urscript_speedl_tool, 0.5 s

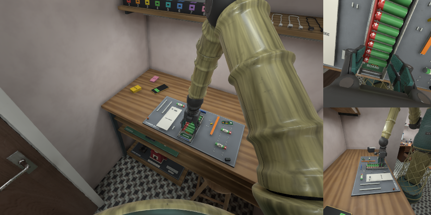R 176 739 597, 1 100 2, 86 0 -51, 70. Base. Camera 797, 0 69 72, 100 0 0

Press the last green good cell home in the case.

speedl(in_tool([-0.001, 0.000, -0.011, 0.00, 0.07, 0.00]), a=5)
rq_move(96)
set_base([0.000, 0.000, 0.000])
